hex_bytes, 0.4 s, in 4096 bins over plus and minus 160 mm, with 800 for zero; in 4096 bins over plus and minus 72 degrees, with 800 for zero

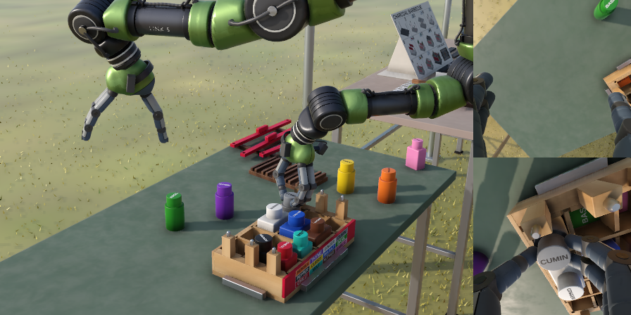R 120 658 1329, -11 98 -14, 62 -4 -78, 27, tips 0 -22 145, 12 22 147, -12 21 146. L -220 437 1170, -16 99 5, 97 15 19, 126, tips 0 75 145, 12 -74 147, -12 -74 147. Base. Camera 1529, 0 39 92, 100 1 0

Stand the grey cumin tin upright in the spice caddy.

7E8805794800800800B8980074482C8008C482A8008B982C800800800800800800000800800800800800800800800800800800800
